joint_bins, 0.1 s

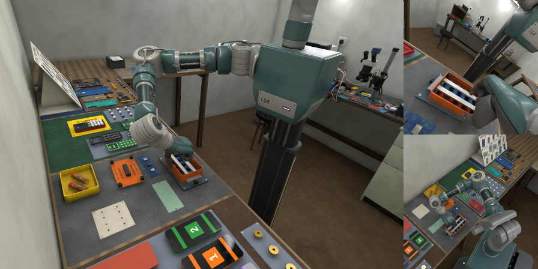R joints 80 49 -102 104 -62 94 67, 345 -168 70, -14 -6 -99, -97 21 12, 30, tips 14 14 125, 15 75 125, 6 44 74, -10 40 66, -21 39 60. Torso joints 743. Base. Camera 792 326 591, -63 -57 -52, -70 71 8

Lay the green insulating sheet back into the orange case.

129 112 127 111 127 134 133 73 128 128 128 128 128 128 128 128 128 128 128 128 128 128 128 128 128 128 128
